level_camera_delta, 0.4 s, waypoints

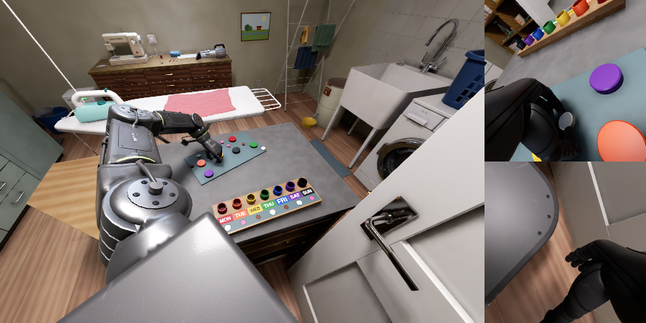R 168 1007 -282, -31 87 -39, 67 49 57, 81, tips 13 -10 103, 18 89 104, 3 90 105, -11 90 102, -24 88 86. L -131 569 532, 0 100 0, -89 0 46, 10, tips 14 -23 90, 15 -54 92, 5 -37 58, -8 -34 53, -18 -33 47. Base. Head 48 47. Camera 1362, 0 73 68, 100 0 0

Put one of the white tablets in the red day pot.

R500500500500500500500t500500500i500500500r500500500 L515450437500522500497t500499499i500503499m500500498r500499497l499499498 B500500500
